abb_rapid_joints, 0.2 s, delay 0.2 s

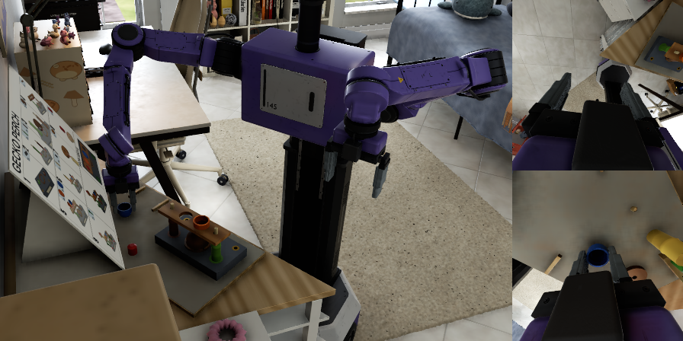R joints 114 60 42 104 -66 -70 12, 508 -332 39, 0 0 -100, 71 -71 0, 40. L joints 158 52 39 100 -15 -116 69, 491 310 367, -3 0 -100, -1 -100 0, 94. Torso joints 756. Base. Camera 1389 581 1006, -72 -40 -56, -51 86 3
T_ROB_R: MoveAbsJ [113.7,59.9,41.8,103.8,-66.0,-70.0,12.1], vmax, fine, tool0;
T_ROB_R: g_MoveTo 39.9;
T_ROB_L: MoveAbsJ [158.0,52.2,39.4,100.0,-15.3,-115.5,69.3], vmax, fine, tool0;
T_ROB_L: g_MoveTo 94.0;
Set_torso [755.6];
Set_base [0.0,0.0,0.0];

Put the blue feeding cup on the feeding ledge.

T_ROB_R: MoveAbsJ [122.1,59.1,42.7,107.5,-58.6,-78.7,17.7], vmax, fine, tool0;
T_ROB_R: g_MoveTo 34.9;
T_ROB_L: MoveAbsJ [158.0,52.2,39.4,100.0,-15.2,-115.6,69.3], vmax, fine, tool0;
Set_base [-0.1,-0.3,0.0];
